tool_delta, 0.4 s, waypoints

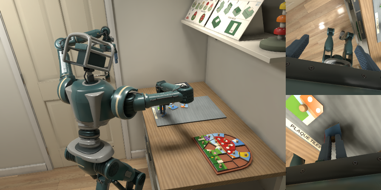R 84 800 1332, 0 100 0, 92 0 -40, 11. L -271 445 1502, 0 100 0, 86 0 -52, 110. Base. Camera 834, -3 44 90, 100 7 0

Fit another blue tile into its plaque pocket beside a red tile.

R494521471500500491489 L500500500 B500500500
